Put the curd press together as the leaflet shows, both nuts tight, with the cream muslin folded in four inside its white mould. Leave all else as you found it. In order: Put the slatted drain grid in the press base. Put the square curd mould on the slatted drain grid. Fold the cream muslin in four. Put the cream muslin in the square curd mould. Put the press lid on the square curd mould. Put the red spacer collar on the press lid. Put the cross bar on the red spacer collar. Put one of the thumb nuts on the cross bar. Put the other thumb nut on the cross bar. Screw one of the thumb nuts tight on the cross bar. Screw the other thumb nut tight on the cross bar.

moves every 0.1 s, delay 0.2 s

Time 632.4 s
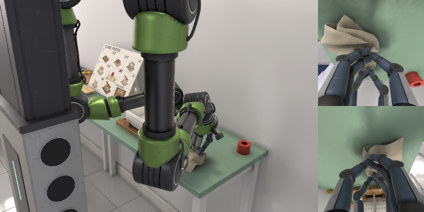C523 R537647491491599512420500440000t500495646i512507646m488504648e496595393 L527647504509599488580500560000t500507646i512491646m488495647e424595478

hold
L500500500
R500500499
hold
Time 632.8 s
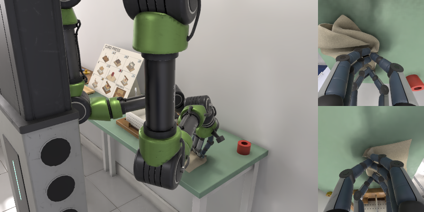C523 R538648491491599512420500440000t500495646i512507646m488504648e496595394 L527648504509599488580500560000t500507646i512491646m488495647e425595478

R500499499t500511494i500493497m500490495 L500499499t500489494i500506497m500509495
R499497500t500498498i500503499m500503498 L499497499t500501498i500497500m500497499
R499490499t500483500i500515500m500516499 L499489499t500515500i500487501m500484500
R499479499500501500500t500479500i500519500m500520499 L499479499t500520500i500484501m500480500
R503471490499504500500t500481501i500516501m500519500 L499472494501503501500t500518501m500482500
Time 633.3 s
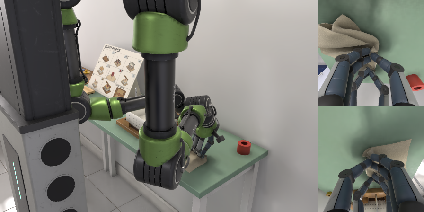C523 R538647491491599512420500440001t500491645i512510646m488508646e496595394 L528647504509599488580500560003t500510645i512487646m488491646e425595478

R509469477498510499500m500511500 L498472484502507502500m500490500
R515474461497517498500t500497500 L497478473503512503500m500496500
R520482449496522497500m500501500 L496488465504515503500t500501500
R522489443495525497500 L496495461504516503500
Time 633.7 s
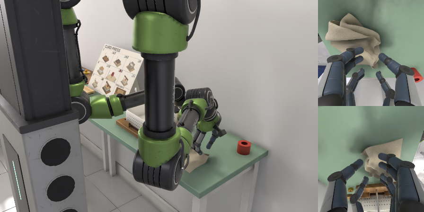C523 R540639486493599511415500447036t500473646i512525647m488526646e495595391 L527639501507599489583500555036t500527645i512474646m488474647e425595478

R524493440494526498500 L496499460505517503500
R524495440494527498500 L496501460505518503500
R524495440493527498500 L496502460505518503500
R522496444493525499500 L496502462505517503500
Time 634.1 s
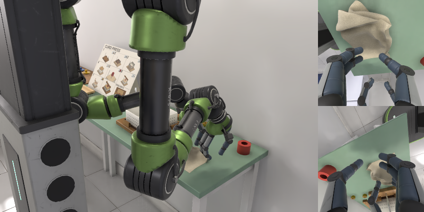C523 R548636467498600507404500472036t500473645i512526647m488526646e491595384 L526638488502600494592500539036t500527645i512474646m488474647e423595478

R520496451494522499500 L496501467504514502500
R514497463495516499500 L496500475503511501500
R508498478 L497500485
hold
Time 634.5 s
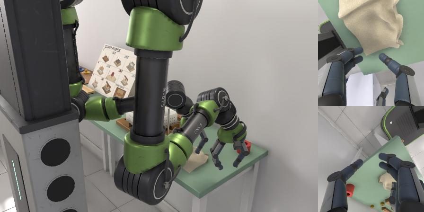C523 R555635451500600502400500497036t500473645i512526647m488526646e487594381 L525639478499600499597501523036t500527645i512474646m488474647e423595478

hold
hold
R500499500500500500500
hold
hold
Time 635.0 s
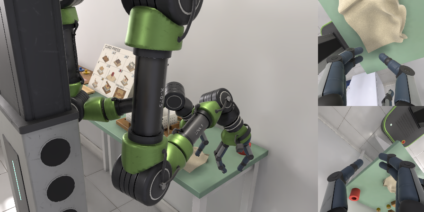C523 R556634449500600500400500500036t500473645i512526647m488526646e487594381 L525639476499600500598501521036t500527645i512474646m488474647e423595478

L497509498
L495519497
L494528497
L495531497
L497527498
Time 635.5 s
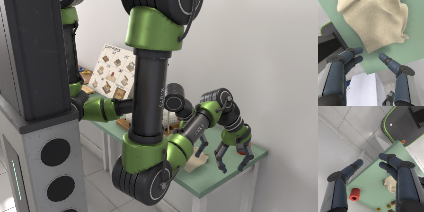C523 R556634449500600500400500500036t500473645i512526647m488526646e487594381 L524642476499600500598501521036t500527645i512474646m488474647e422595478

L498521499
R499500499 L499513500
hold
hold
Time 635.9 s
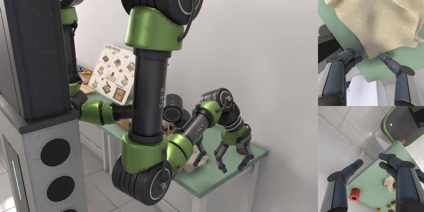C523 R556634449500600500400500500036t500473645i512526647m488526646e487594381 L523651475499600500598501521036t500527645i512474646m488474647e421595478

hold
Lt500496500i500504500m500504500
Li500505500m500505500
Lt500495500m500505500
Lt500496500i500505500m500505500
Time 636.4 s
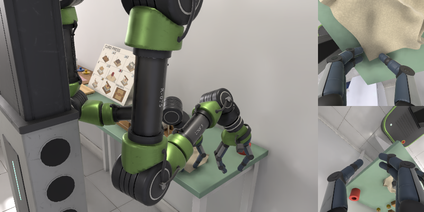C523 R556634448500600500400500500036t500473645i512526647m488526646e487594381 L523652475499600500598501521031t500524645i512477646m488477647e421595478

L499501499t500496500i500505500m500505500
L499502499t500496500i500505500m500505500
Lt500496500i500505500m500505500
Lt500496500i500505500m500505500
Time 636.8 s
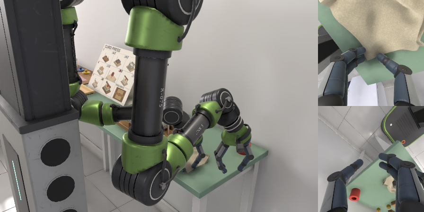C523 R556634448500600500400500500036t500473645i512526647m488526646e487594381 L523652475499600500598501521020t500520645i512482647m488482647e421595478

Lt500497501i500505500m500505500
Lt500497501i500505500m500505500
Lt500497501i500505500m500505500
L498502500t500496500i500505500m500505500
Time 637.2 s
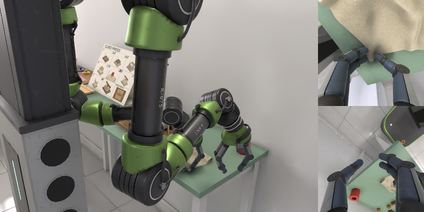C523 R556634448500600500400500500036t500473645i512526647m488526646e487594381 L524652475499600500598501521011t500516645i512487646m488487647e421595478

Lt500495500i500505500m500505500
Lt500496500i500505500m500505500
Lt500496501i500505500m500505500
Lt500496501i500505500m500506500
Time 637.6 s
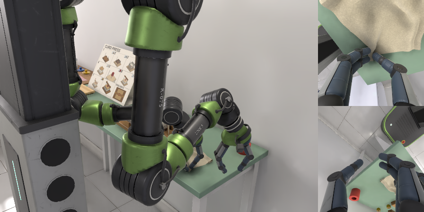C523 R556634448500600500400500500036t500473645i512526647m488526646e487594381 L523652475499600500598501521000t500510645i512493647m488493647e420595478

Lt500501500i500506499
Lt500495498i500506498m500506498
Lt500489495i500510495m500510495
Lt500484493i500512494m500512494
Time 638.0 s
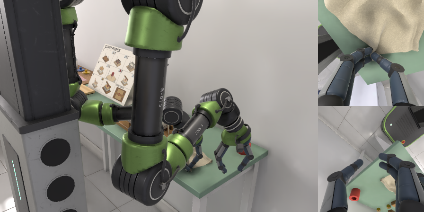C523 R555634448500600500400500500036t500473645i512526647m488526646e487594381 L523652475499600500598501521000t500510646i512495648m488496648e420595478

L499502500
hold
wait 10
L499490502
L500481504
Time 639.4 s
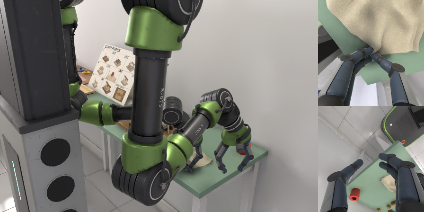C523 R556634448500600500400500500036t500473645i512526647m488526646e487594381 L523652475499600500598501521000t500508645i512496647m488496647e421595478

L502472508
L503470510
L502477509
hold
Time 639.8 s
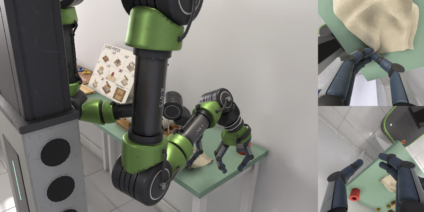C523 R556634449500600500400500500036t500473645i512526647m488526646e487594381 L524644478499600500598501521000t500508645i512496647m488496647e421595478

hold
hold
hold
hold
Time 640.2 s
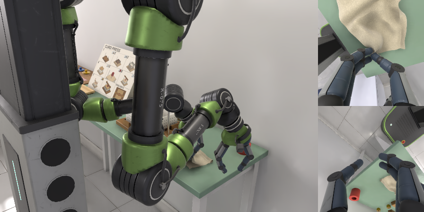C523 R556634449500600500400500500036t500473645i512526647m488526646e487594381 L524642479499600500598501521000t500508645i512496647m488496647e422595478

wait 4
L504491505501498500500
L510482511501497500500
L518472519501495499500
L523468524500494499500
L529469529500494499500
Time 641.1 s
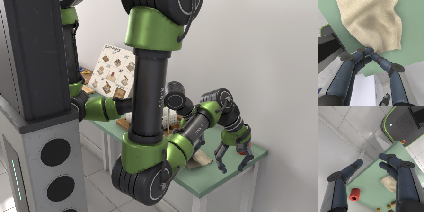C523 R556634449500600500400500500036t500473645i512526647m488526646e487594381 L527638481499600500597501523000t500508645i512496647m488496647e425595478

L532473533500494500500
L535480535501494500500
L536487536501494500500
L536494535501495500500
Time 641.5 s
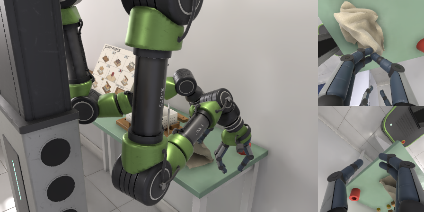C523 R556634449500600500400500500036t500473645i512526647m488526646e487594381 L538628493500600500595500530000t500508645i512496647m488496647e437595479

L535501534501496499500
L534507533500497499500
L532511531500497499500
L530514530500497499500
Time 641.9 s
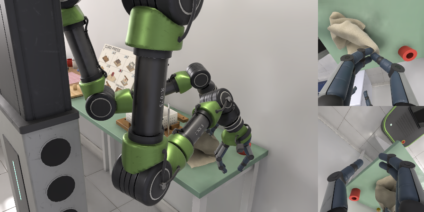C523 R556634448500600500400500500036t500473645i512526647m488526646e487594381 L548629502500600501594500534000t500508645i512496647m488496647e449592482

L528517527
L525517525501498500500
L522515521
L514510514
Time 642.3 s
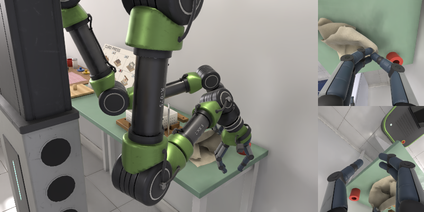C523 R556634449500600500400500500036t500473645i512526647m488526646e487594381 L559634512499600500593500537000t500508645i512496647m488496647e458589486

L507505507500499499500
hold
hold
hold
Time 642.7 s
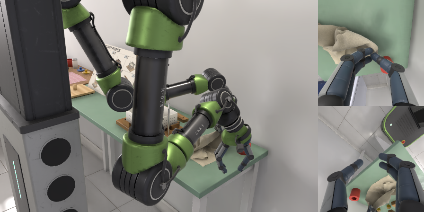C523 R556634448500600500400500500036t500473645i512526647m488526646e487594381 L562636515500600500593500538000t500508645i512496647m488496647e462587487

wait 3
R499499500
R498499501500505500500
R496499504500516500500
R493499507500531500500
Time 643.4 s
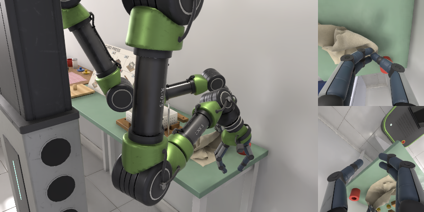C523 R556634448500600500400500500036t500473645i512526647m488526646e487594381 L562636515500600500592500538000t500508645i512496647m488496647e462587487

R490500510500546500500
R488500512502555499500
R487499512507559497500
R487499511515558494500
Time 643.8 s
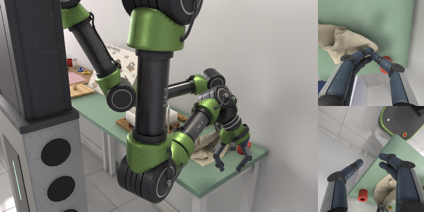C523 R554634451500600501406499534036t500473645i512526647m488526646e492595386 L562636515500600501592500538000t500508645i512496647m488496647e462587487

R487499509524555490500
R487500508530553489500
R487500508534553492500
R487500509535553498500
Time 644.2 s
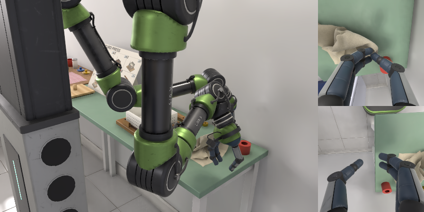C523 R550635455511598515443494582036t500473645i512526647m488526646e492595385 L562636515500600500592500538000t500508645i512496647m488496647e462587487

R487500510534554506500
R487500511532554514500
R486500513530553521500
R485500514526553526500
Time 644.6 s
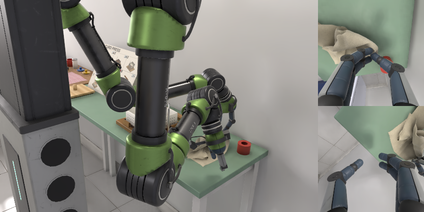C523 R546635459531586540503457590036t500473645i512526647m488526646e488594378 L562636515500600500592500538000t500508645i512496647m488496647e462587487

R484500516522552530500
R483500519517552533500
R481500522511552536500
R479501525504552537500
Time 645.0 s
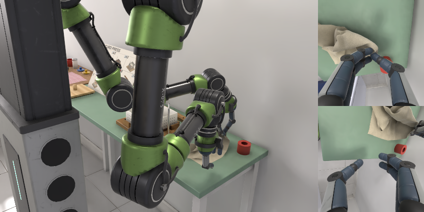C523 R542635463531584545556446562036t500473645i512526647m488526646e487594379 L562636515500600500592500538000t500508645i512496647m488496647e462587487

R477502528495552536500
R475503530485550534500
R474503532475548531500
R476504531473545525500
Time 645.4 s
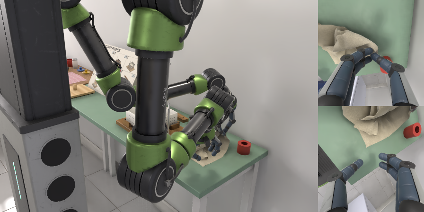C523 R535636471520592533595474515036t500473645i512526647m488526646e492595388 L562636515500600501592500538000t500508645i512496647m488496647e462587487

R479506526480541517500
R484507518489533509500
R489505509496521504500
hold
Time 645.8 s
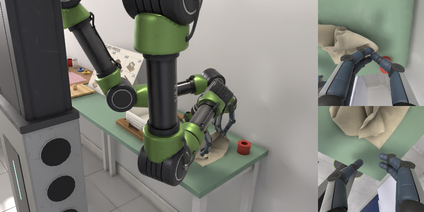C523 R528638480503600502595498470036t500473645i512526647m488526646e500595400 L562637515500600500592500538000t500508645i512496647m488496647e462587487

hold
hold
hold
hold
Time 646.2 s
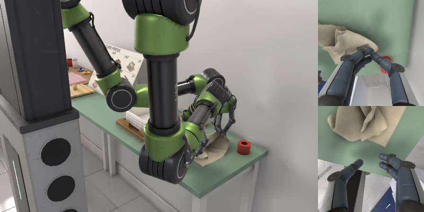C523 R526639481501600500591499458036t500473645i512526647m488526646e499595399 L562636515500600501592500538000t500508645i512496647m488496647e462587487

hold
hold
hold
R510501502500506500500
R521504505500512500500
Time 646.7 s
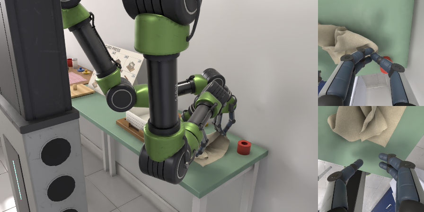C523 R526639481501600500591499458036t500473645i512526647m488526646e499595399 L562636515500600500592500538000t500508645i512496647m488496647e462587487

R532510509500517500500
R535517510500518500500
R527525508500514500500
R516530504500509499500
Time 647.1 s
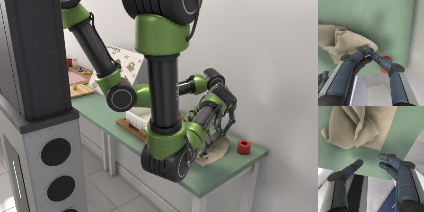C523 R535642484500600499582499443036t500473645i512526647m488526646e502595402 L562636515500600500592500538000t500508645i512496647m488496647e462587487

R506528501
R501522500
R499513499
hold
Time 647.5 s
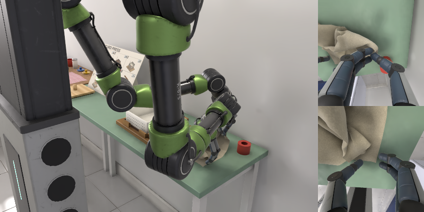C523 R538650485501600499579499438036t500473645i512526647m488526646e503595403 L562636515500600500592500538000t500508645i512496647m488496647e462587487

R499502500500500500500
hold
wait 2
Rt500499500
Rt500504500i500495500m500495500
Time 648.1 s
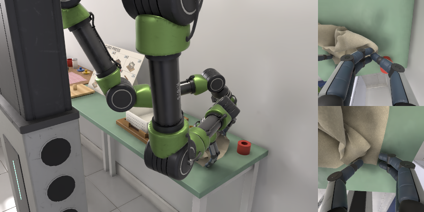C523 R538652485501600499579499438035t500473645i512526647m488526646e503595403 L562636515500600500592500538000t500508645i512496647m488496647e462587487

hold
Ri500495500m500495500
Rt500504500i500495500m500495500
Rt500504500i500495500m500495500
R499501499t500504500i500495500m500495500
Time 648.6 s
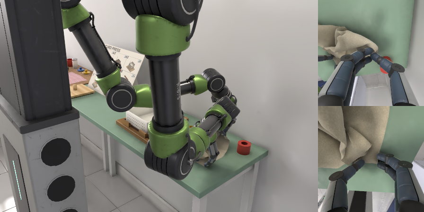C523 R538652485501600499579499438026t500478645i512520647m488520646e503595403 L562636515500600500592500538000t500508645i512496647m488496647e462587487

R499502499t500504501i500495500m500495500
Rt500504501i500495500m500495500
Rt500504501i500495500m500495500
Rt500505500i500495500m500495500
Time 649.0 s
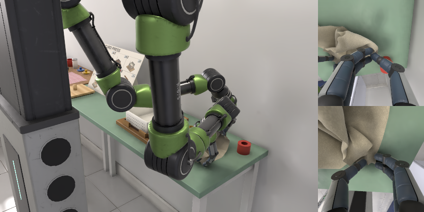C523 R538652485501600500579499438015t500483645i512515647m488515647e503595403 L562636515500600500592500538000t500508645i512496647m488496647e462587487

R500503499t500505500i500494500m500495500
Rt500505500i500494500m500495500
Rt500504501i500494500m500495500
R499502499t500504501i500494500m500495500
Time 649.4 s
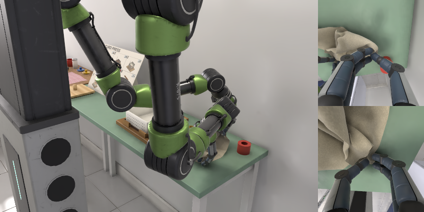C523 R538652485501600500579499438002t500489645i512509647m488509647e503595403 L562636515500600500592500538000t500508645i512496647m488496647e462587487

Rt500504501i500494500m500495500
Rt500499500i500494499m500494499
Rt500502499i500497499m500497499
R499503498t500508497i500493497m500493497
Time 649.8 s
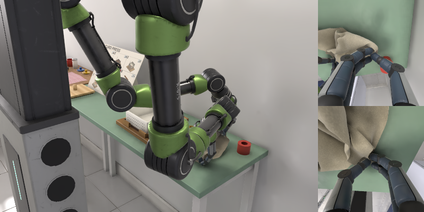C523 R538652485501600500579499438000t500491646i512505648m488506648e503595403 L562636515500600500592500538000t500508645i512496647m488496647e462587487

Rt500513495i500490495m500490495
R499502499t500516493i500488494m500488494
Rt500515493
hold
hold
hold
R499502499
hold
hold
hold
R499503499
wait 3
R498494498
R496487497
R492480493i500487494
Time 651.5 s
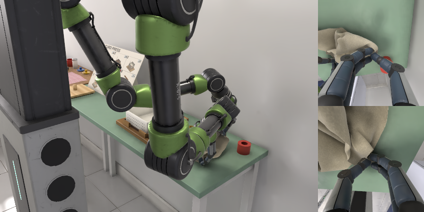C523 R538652485501600500579499438000t500492646i512505647m488506647e503595403 L562636515500600500592500538000t500508645i512496647m488496647e462587487

R487476490
R485477487
R485480488
R490487491
